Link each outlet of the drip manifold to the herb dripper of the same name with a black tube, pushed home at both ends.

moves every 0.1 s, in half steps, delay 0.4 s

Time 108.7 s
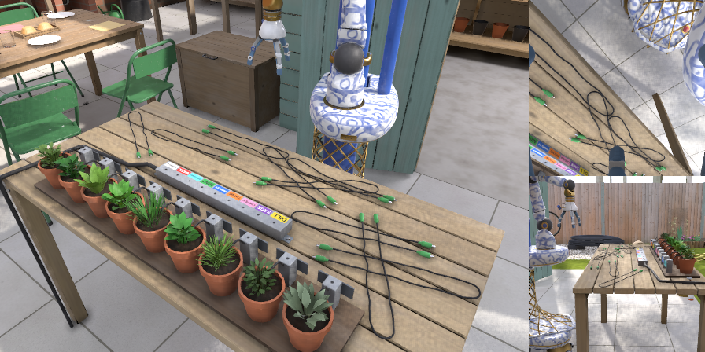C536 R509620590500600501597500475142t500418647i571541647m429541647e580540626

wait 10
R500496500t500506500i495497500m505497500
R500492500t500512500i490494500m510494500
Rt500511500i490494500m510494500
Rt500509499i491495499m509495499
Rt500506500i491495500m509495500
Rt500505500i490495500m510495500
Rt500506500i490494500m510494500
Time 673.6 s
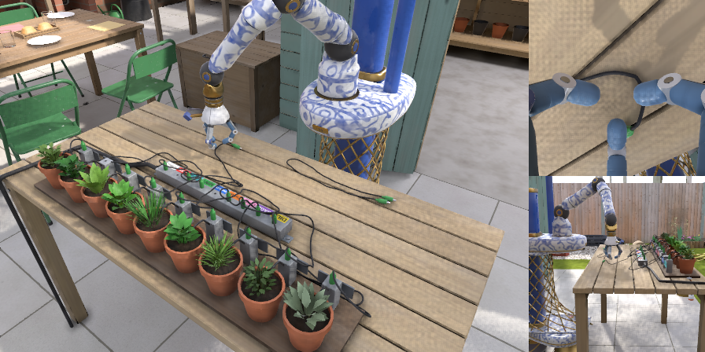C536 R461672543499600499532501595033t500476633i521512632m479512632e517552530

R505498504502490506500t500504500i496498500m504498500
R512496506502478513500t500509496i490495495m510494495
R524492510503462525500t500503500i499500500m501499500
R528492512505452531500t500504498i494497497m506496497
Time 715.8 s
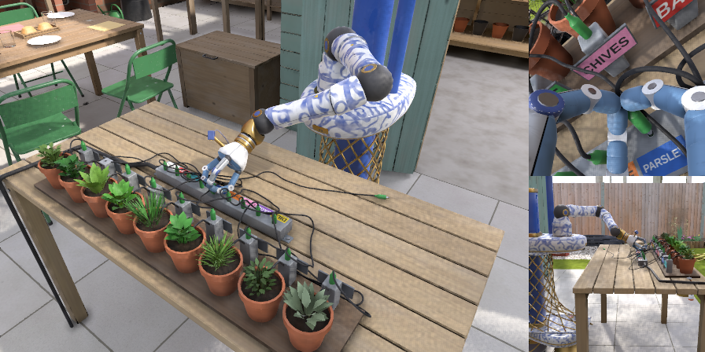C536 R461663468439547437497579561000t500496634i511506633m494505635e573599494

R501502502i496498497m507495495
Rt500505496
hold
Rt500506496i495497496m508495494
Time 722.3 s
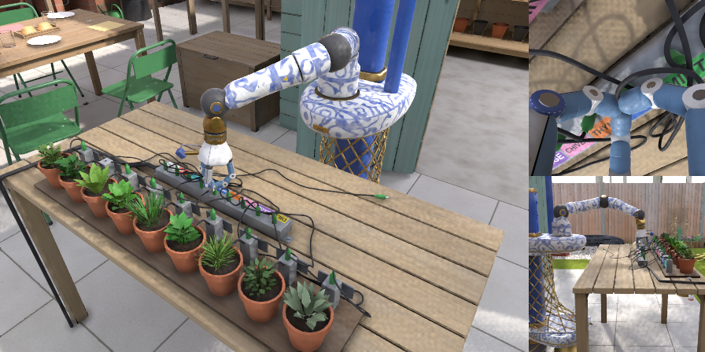C536 R465667472492599493530510595000t500497632i511504628m496507633e544582499

hold
hold
R500522497t500513489i482492490m518486482
R500514497t500500495i492498497m505494491
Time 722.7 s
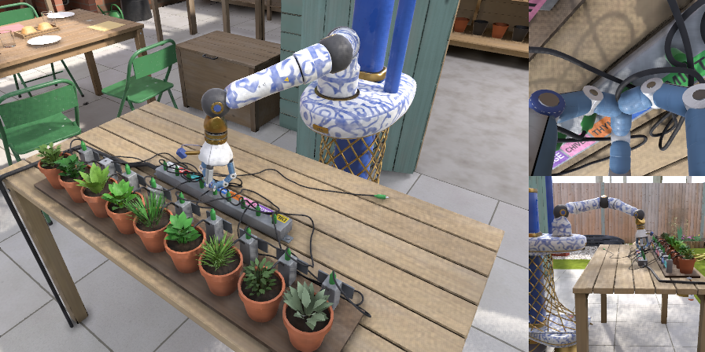C536 R465667472492599492530510595000t500497632i511504628m496507632e545582499

R500508497t500484502i505506503m490503499
R500504497t500480501i510509504m484506500
R502498496t500478502i512510506m483508501
R503496498t500489500i511510506m489505502
R503492500t500497500i504504502m496502501
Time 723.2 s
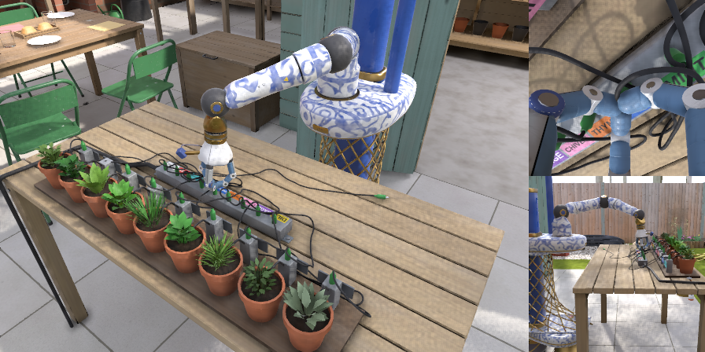C536 R465667472492599493530509595000t500496632i511503628m496506632e545582499

R503488505t500502500i499501500
R507480510
R512472513
R520468515500502500500i499499500
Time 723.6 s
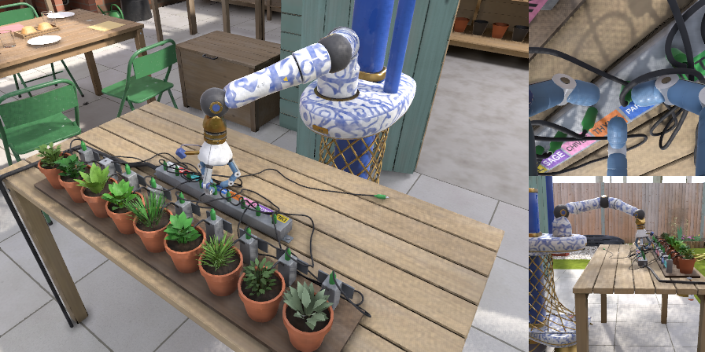C536 R465666472492599492530510595033t500474633i522512633m480512632e545581499

R532466514500506500500
R562462517500520497500
R592460518501532494500e588464503
R610468517501538492500e599470508
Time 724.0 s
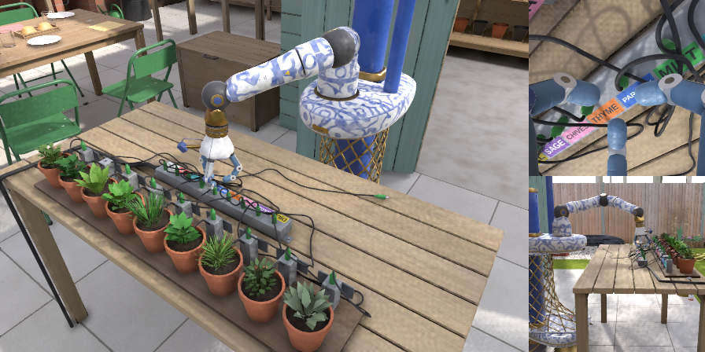C536 R467661474492599492530510595033t500476633i521513633m479512633e549576500

R615480513501542492500e603478513
R614488512503542493500
R617492509503540493500
R617498509503540493500
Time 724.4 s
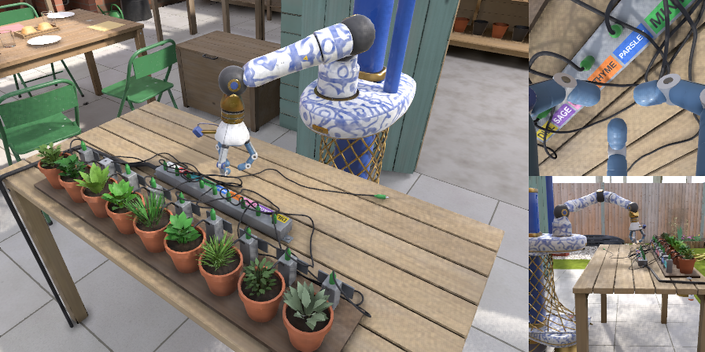C536 R483653477493599492546510588032t500476633i521512633m479512633e567568501

R619504508503542493500e599502532
R619508508503540493500e598508538
R618512506503540493500e593510544
R615518506504540495500e585514547
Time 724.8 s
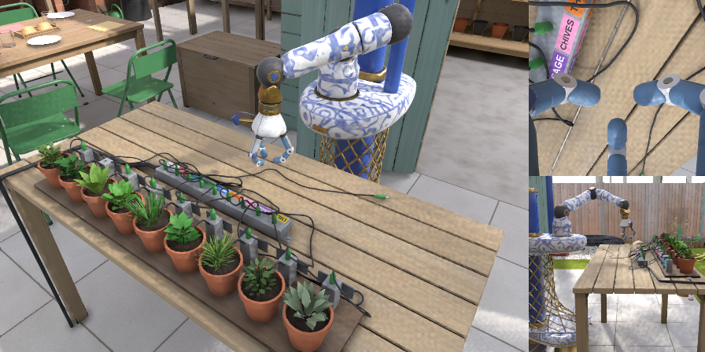C536 R505650479494600494569508572032t500476633i521512633m479512633e584565504

R615520506504540495500e582516549
R617524505504540495500e577520553
R614530504502540496500e571524555
R610536505502540496500e563526553
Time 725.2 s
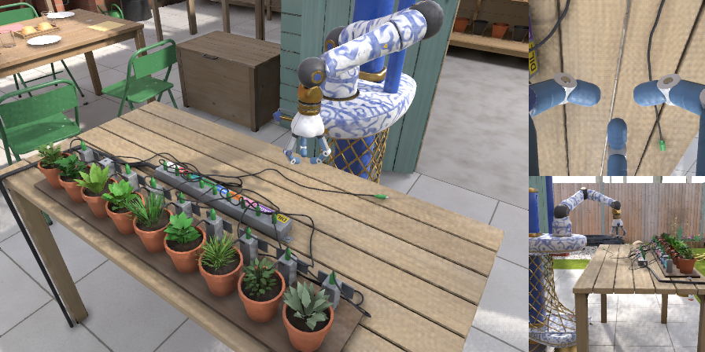C536 R531651481496600496588505548032t500476633i521512633m479512633e606565513

R607542505503540493500e555528549
R601554504503538493500
R590564502502534496500
R558556502502520499500
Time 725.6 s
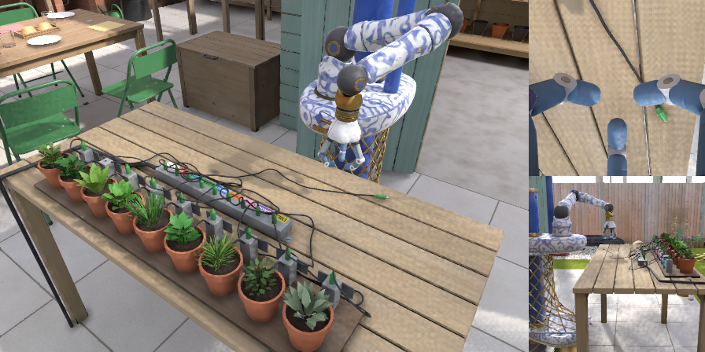C536 R559657481497600498599503515032t500476633i521512633m479512633e627571528

R526540501
R507522500
R503506500499500498500
hold
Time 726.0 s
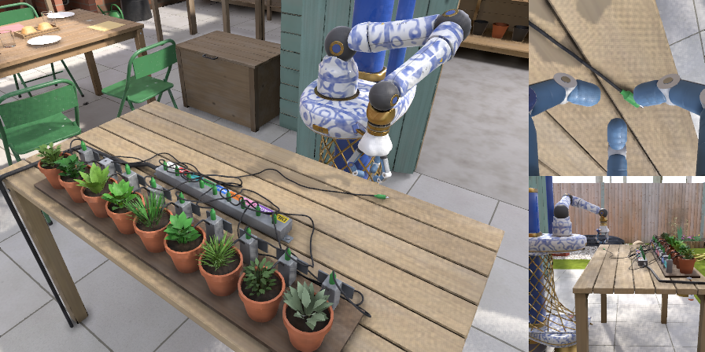C536 R580670482499600500599501489032t500476633i521512633m479512633e636579535

hold
hold
hold
R495502494500496500500e498510494
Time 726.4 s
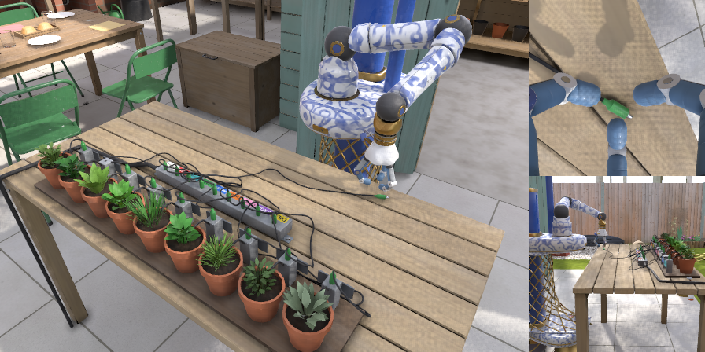C536 R582674482500600500599500487032t500476633i521512633m479512633e636580535

R493504487500492500500
R493506480500484500500
R492510479500476500500
R493514480500472500500
R493520483500472500500
